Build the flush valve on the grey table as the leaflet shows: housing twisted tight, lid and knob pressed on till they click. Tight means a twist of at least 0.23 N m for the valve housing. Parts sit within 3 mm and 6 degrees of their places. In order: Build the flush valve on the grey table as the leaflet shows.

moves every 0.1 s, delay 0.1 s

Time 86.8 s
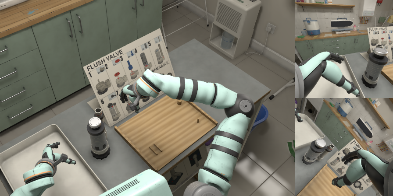C549 R486713427501600500433501574055t513506605i520573606m506573606e573686401 L428737390548573548571500429081t513511603i518411604m503410605e384735297

hold
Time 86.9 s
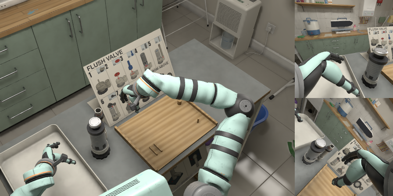C549 R486713427501600500433501574055t513506605i520573606m506573606e573686401 L428737390548573548571500429081t513511603i518411604m503410605e384735297

done
